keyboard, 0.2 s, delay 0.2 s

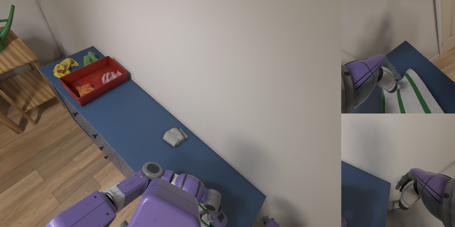R 524 798 -21, 17 98 12, 80 -20 57, 34, tips 15 22 125, 21 71 125, 4 72 125, -13 72 122. L 375 982 -6, -2 100 2, -73 -3 68, 0, tips 16 -35 124, 21 -51 126, 2 -47 125, -12 -47 122. Base. Camera 1000, 14 83 53, 99 -16 0

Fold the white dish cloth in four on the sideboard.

R> x1 L> a2 r16 w2 k2 l1 index 0 1 -1
